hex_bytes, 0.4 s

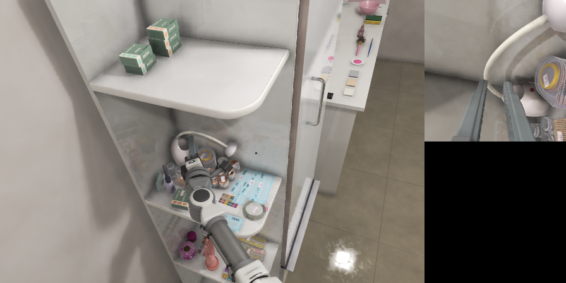R -139 657 659, -16 12 98, 18 98 -10, 23. Camera 792, -9 70 71, 99 12 0

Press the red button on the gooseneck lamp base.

78C8E28E159F73C6FEB72
